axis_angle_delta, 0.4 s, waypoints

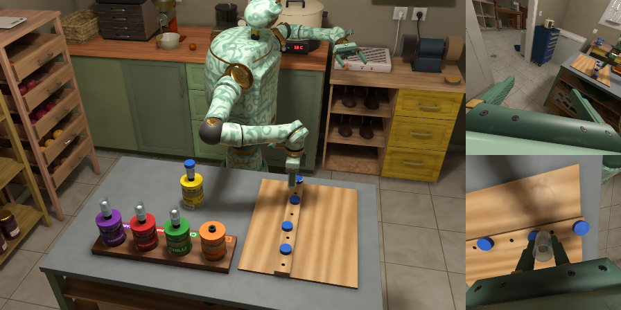R 369 -412 110, 0 0 -100, -19 98 0, 31. L 433 375 266, 60 -72 -34, -76 -65 1, 110. Base. Camera 689 -1646 1125, -34 74 -58, 92 39 -3

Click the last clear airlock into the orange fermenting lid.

right position: -6.0 -13.9 7.2; rotation: -0.90 0.44 -0.04 0.4; gripper: 2.1
left position: 0.0 0.0 0.0
base: 0.0 0.0 0.0
